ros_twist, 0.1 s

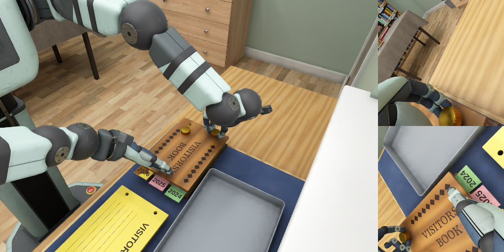R 435 178 145, 19 98 -3, 33 -9 -94, 25, tips 47 87 62, 22 121 81, 4 129 86, -15 121 82. L 490 337 69, -1 0 -100, 92 -40 -1, 22, tips 12 -24 104, 20 -60 105, 5 -58 106, -9 -36 47. Base. Camera 717 -154 595, -40 61 -68, 84 55 1

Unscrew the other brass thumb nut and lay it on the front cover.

right_twist: {linear: {x: 0.000, y: 0.000, z: 0.000}, angular: {x: 0.00, y: 0.00, z: 0.00}}
right_gripper: {position: 0.028}
right_thumb: {thumb_x: 0.000, thumb_y: 0.000, thumb_z: 0.000}
right_index: {index_x: 0.000, index_y: 0.000, index_z: 0.000}
right_middle: {middle_x: 0.000, middle_y: 0.000, middle_z: 0.000}
right_ring: {ring_x: 0.000, ring_y: 0.000, ring_z: 0.000}
left_twist: {linear: {x: -0.005, y: -0.006, z: 0.003}, angular: {x: 0.01, y: 0.00, z: -2.05}}
left_gripper: {position: 0.022}
left_thumb: {thumb_x: 0.000, thumb_y: 0.000, thumb_z: 0.000}
left_index: {index_x: 0.000, index_y: 0.000, index_z: 0.000}
left_middle: {middle_x: 0.000, middle_y: 0.000, middle_z: 0.000}
left_ring: {ring_x: 0.000, ring_y: 0.000, ring_z: 0.000}
cmd_vel: {linear: {x: 0.000, y: 0.000}, angular: {z: 0.00}}
